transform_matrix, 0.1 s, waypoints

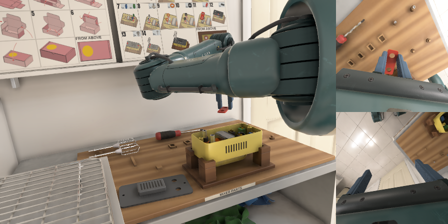R 416 -27 1236, 0 0 -100, 0 100 0, 110. L 520 298 1023, 15 -5 -99, -34 -94 0, 25. Base. Camera -270 352 1213, 95 18 -25, 16 -98 -9
right matrix: -1.000 0.000 -0.001 0.416 0.000 1.000 0.001 -0.027 0.001 0.001 -1.000 1.236; gripper: 0.110
left matrix: 0.929 -0.337 0.152 0.520 -0.333 -0.942 -0.050 0.298 0.160 -0.005 -0.987 1.023; gripper: 0.025
base: 0.000 0.000 0.000

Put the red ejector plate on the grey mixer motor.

right matrix: -1.000 0.000 0.000 0.416 0.000 1.000 0.001 -0.027 0.000 0.001 -1.000 1.236
left matrix: 0.984 0.103 0.147 0.413 0.103 -0.995 0.012 0.331 0.148 0.003 -0.989 1.033; gripper: 0.000
